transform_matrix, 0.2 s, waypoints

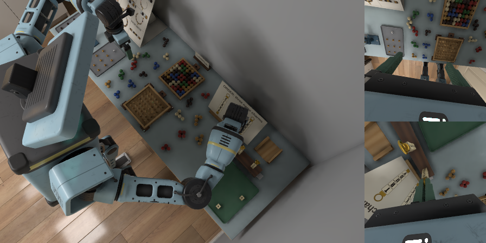R 553 -323 138, 0 0 -100, -99 15 0, 4. L 381 193 293, 0 0 -100, 0 -100 0, 110. Base. Camera 215 -527 1310, 17 29 -94, 82 -57 -3
right matrix: -0.146 -0.989 -0.003 0.553 -0.989 0.145 0.002 -0.323 -0.002 0.004 -1.000 0.138; gripper: 0.004
left matrix: 1.000 0.001 0.001 0.381 0.001 -1.000 0.000 0.193 0.001 0.000 -1.000 0.293; gripper: 0.110
base: 0.000 0.000 0.000

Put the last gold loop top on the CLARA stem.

right matrix: -0.563 -0.826 -0.006 0.552 -0.826 0.563 0.003 -0.324 0.001 0.007 -1.000 0.136; gripper: 0.000
left matrix: 1.000 0.001 0.000 0.381 0.001 -1.000 0.000 0.193 0.000 0.000 -1.000 0.292
